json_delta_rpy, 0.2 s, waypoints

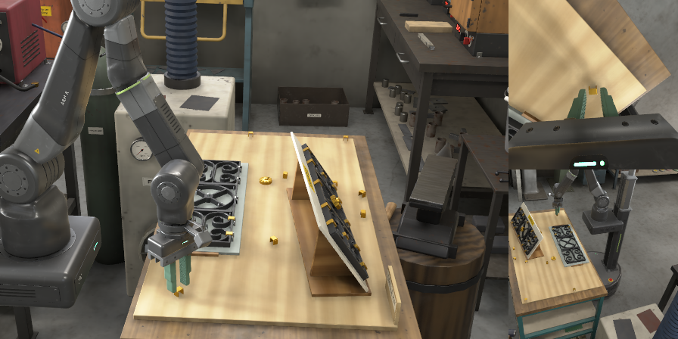R 395 -132 44, 1 0 -100, -65 -76 0, 24. Base. Camera 577 -1251 858, -3 90 -44, 100 4 3

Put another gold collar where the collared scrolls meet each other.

{"arm": {"position": {"x": -0.1, "y": 0.6, "z": -7.5}, "rotation": {"roll": 0.3, "pitch": 0.5, "yaw": 0.0}}, "base": {"forward": -0.2, "left": 0.2, "turn_left": 0.0}}
